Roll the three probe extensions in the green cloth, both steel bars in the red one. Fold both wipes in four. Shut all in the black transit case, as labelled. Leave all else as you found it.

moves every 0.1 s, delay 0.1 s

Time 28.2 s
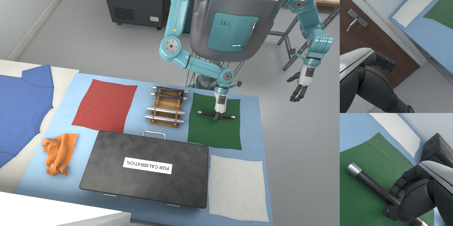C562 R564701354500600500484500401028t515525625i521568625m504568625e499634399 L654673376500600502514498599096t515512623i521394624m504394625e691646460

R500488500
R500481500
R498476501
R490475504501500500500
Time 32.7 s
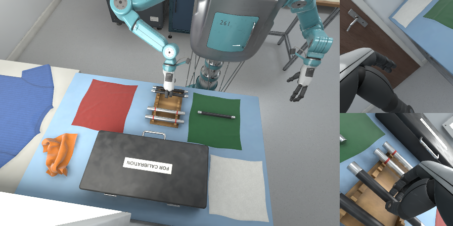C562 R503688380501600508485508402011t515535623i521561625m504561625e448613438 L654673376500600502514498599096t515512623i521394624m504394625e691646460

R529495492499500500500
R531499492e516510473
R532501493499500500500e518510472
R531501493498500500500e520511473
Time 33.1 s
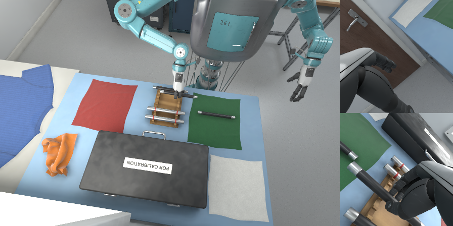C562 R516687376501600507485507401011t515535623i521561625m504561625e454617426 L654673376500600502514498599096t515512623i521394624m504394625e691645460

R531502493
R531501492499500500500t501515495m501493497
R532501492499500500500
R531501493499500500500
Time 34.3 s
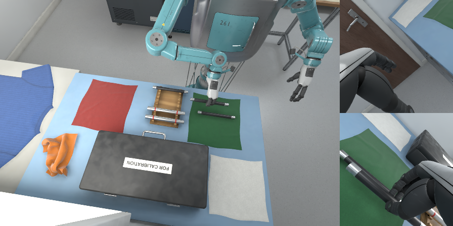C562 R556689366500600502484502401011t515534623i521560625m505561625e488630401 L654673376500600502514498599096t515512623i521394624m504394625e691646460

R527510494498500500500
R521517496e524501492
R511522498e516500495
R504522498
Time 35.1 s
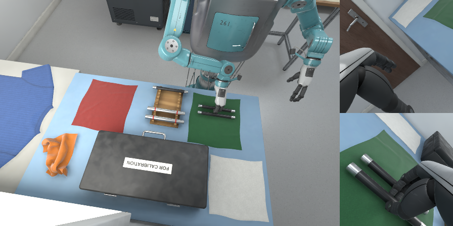C562 R565701364500600500484500401011t515534623i521560625m505560625e499633399 L654673376500600502514498599096t515512623i521394624m504394625e691646460

hold
hold
Rt500508497i500495498m500496498
Rt500501500i500501500m500501500
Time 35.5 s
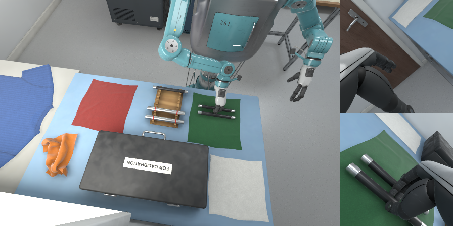C562 R565701364500600500484500401011t515534624i521560625m504560625e499633399 L654673376500600502514498599096t515512623i521394624m504394625e691646460

Rt500499500
Rt500499500i500502500m500502500
Rt500498500i500502500m500502500
Rt500498500i500503500m500503500
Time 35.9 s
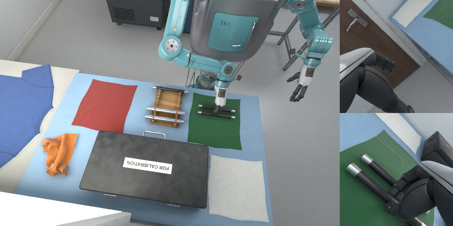C562 R565701364500600500484500401016t515531624i521562625m504562625e499633399 L654673376500600502514498599096t515512623i521394624m504394625e691646460

Rt500496500i500504500m500505500
Rt500498500i500502500
Rm501504500
hold
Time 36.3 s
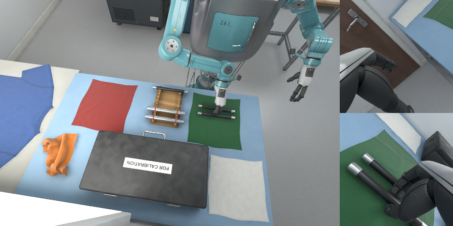C562 R565701364500600500484500401022t515529624i521565625m504567625e499633399 L654673376500600502514498599096t515512623i521394624m504394625e691646460

hold
hold
hold
R500494500
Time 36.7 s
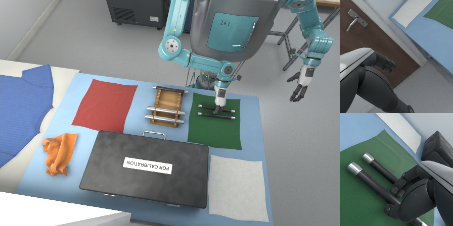C562 R565701364500600500484500401023t515529624i521565625m505568625e499633399 L654673376500600502514498599096t515512623i521394624m504394625e691646460

R500488500m499499501
R500481500t501499500i500501500m499500500
R498476501t501498500
R490475504501500500500i500502501
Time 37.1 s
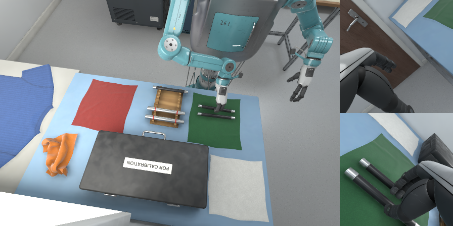C562 R565694364501600500484500401024t515528624i521566625m504568625e497630398 L654673376500600502514498599096t515512623i521394624m504394625e691646460

R480478507502500500500t500498500
R473486511503500500500
R468494513503500500500i500501500
R466499514503500500500
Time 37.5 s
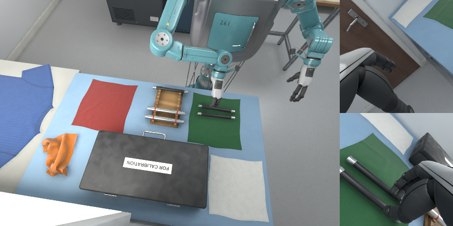C562 R554687369501600503484503401027t515526624i521568626m504568625e486625400 L654673376500600502514498599096t515512623i521394624m504394625e691646460

R466499514503500500500t500499501
R466499514503500500500
R467499514503500500500t500499500m500501500
R467499514503500500500i500501500
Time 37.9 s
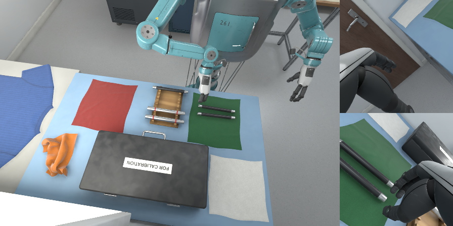C562 R540687375501600507485507401028t515525625i521568626m504568625e472622407 L654673376500600502514498599096t515512623i521394624m504394625e691646460

R466499514503500500500
R466499514503500500500m500501500
R466499514504500499500t500499500
R466499513504500499500
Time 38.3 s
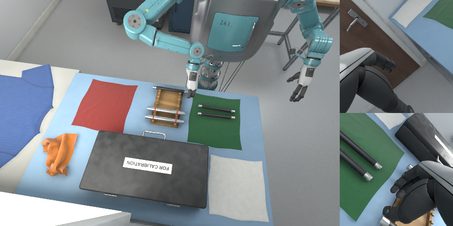C562 R525686381502599512485512402030t515525624i521569626m504569625e459617419 L654673376500600502514498599096t515512623i521394624m504394625e691646460

R466499514503500500500m500501500
R467499514503500500500
R467500514503500500500t500499500i500501499
R467503513503500500500i500501500
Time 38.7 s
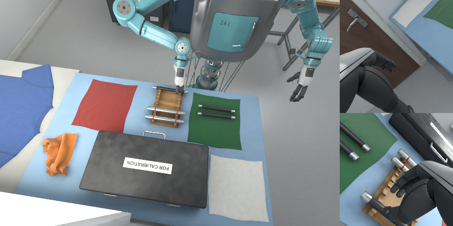C562 R511686388502599516485516403031t515524624i521569625m504570625e449612433 L654673376500600502514498599096t515512623i521394624m504394625e691646460

R470508512503500499500
R480516508
R491522504
R497521501
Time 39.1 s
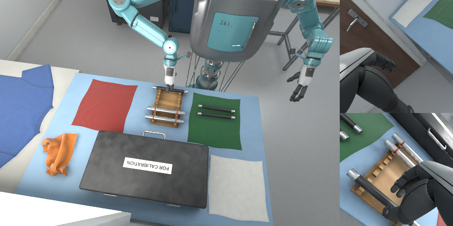C562 R502692392503598519485519403032t515523624i521570626m504570625e446611441 L654673376500600502514498599096t515512623i521394624m504394625e691646460

R500515500
R500508500
hold
hold
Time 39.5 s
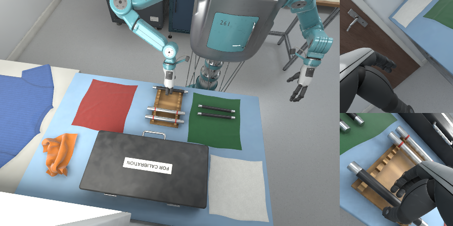C562 R502696392503598519485519403032t515523624i521570626m504570625e446613441 L654673376500600502514498599096t515512623i521394624m504394625e691646460

hold
Rt500505500i500493500m500495500
Rt500511500i500488500m500489500
Rt500506500i500496499m500495500
Rt501503499i500497498m500501499
Rt501507497i500494497m500500498
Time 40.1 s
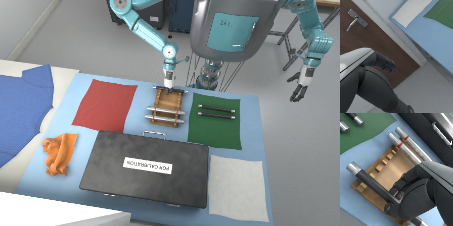C562 R502696391503598519485519403018t515531624i521564626m504564625e446613441 L654673376500600502514498599096t515512623i521394624m504394625e691646460

Rt502514495i500490497m500497498
Ri499490497
Rt501511497i499488497m500495499
hold
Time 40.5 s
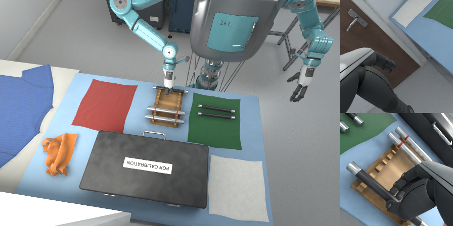C562 R502696391503598519485519403011t516537622i521563625m504563624e446613441 L654673376500600502514498599096t515512623i521394624m504394625e691646460

Ri500487496m500495499
Rt501512496i500487496m500495499
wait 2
R501496501
R501491501
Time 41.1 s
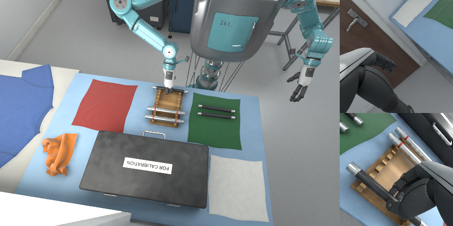C562 R502696391503598519485519403010t516537622i521562625m504562625e446612441 L654673376500600502514498599096t515512623i521394624m504394625e691646460

R502484501
R504479499t501513495i499487495m501494498
R514482495499500501500
R524489493498500501500
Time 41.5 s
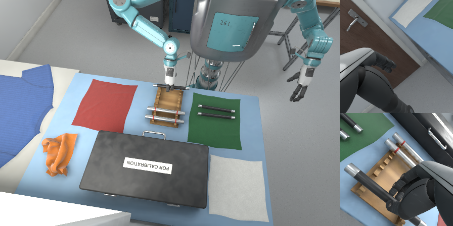C562 R504688391503598518485518403010t515536623i521560625m505561625e446611440 L654673376500600502514498599096t515512623i521394624m504394625e691646460

R530495492498500500500
R531499492497500500500
R531501492
R531501492497500500500t502515495i499488496e521511470
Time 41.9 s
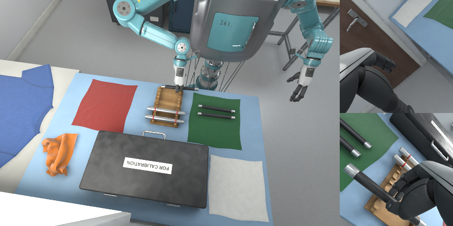C562 R517687387502599515485515402010t515536623i521560625m505561625e453616428 L654673376500600502514498599096t515512623i521394624m504394625e691646460

R531501491497500500500
R531501491497500501500
R531501492497500501500
R531501492
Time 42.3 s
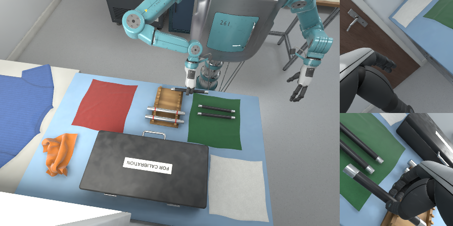C562 R531688383501599510484510402010t515536623i521560625m505561625e463621416 L654673376500600502514498599096t515512623i521394624m504394625e691646460

R531501492498500500500
R531501492497500500500
R531501492497500500500
R531501492497500500500
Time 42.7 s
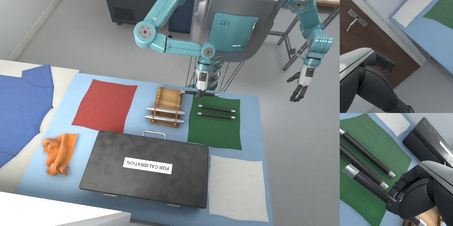C562 R544688379501600507484507401010t515536623i521560625m505561625e475626407 L654673376500600502514498599096t515512623i521394624m504394625e691646460

R531501492497500500500
R531501492497499500500t503516494
R531501492497500500500
R531502492497500500500e533497484
